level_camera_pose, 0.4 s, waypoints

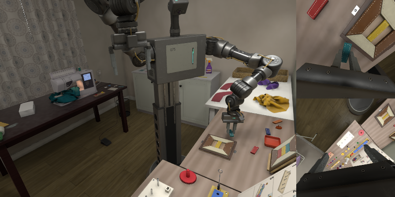R -67 132 606, 0 100 0, 93 0 36, 110. L 452 624 889, 0 100 0, -98 0 18, 22. Base. Camera 680, -3 38 92, 100 8 0
R483533401500600500593500536110 L613656472500600500402500518022 B500500500

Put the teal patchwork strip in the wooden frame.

L599655458500600500412500547021
